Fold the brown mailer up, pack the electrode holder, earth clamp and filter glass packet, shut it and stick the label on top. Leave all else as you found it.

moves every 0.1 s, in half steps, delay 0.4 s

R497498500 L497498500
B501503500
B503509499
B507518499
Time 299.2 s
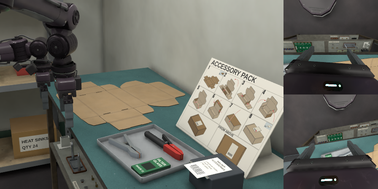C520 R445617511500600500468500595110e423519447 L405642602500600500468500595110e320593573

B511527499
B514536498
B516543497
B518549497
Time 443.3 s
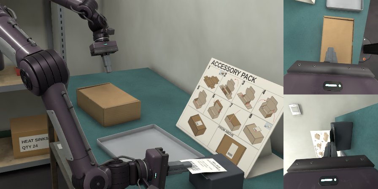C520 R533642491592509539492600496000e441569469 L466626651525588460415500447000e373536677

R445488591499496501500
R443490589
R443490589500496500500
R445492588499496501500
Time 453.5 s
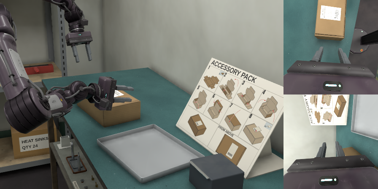C520 R489626587583521552482598489030e428597476 L433622681525588460415500447050e344535689

done
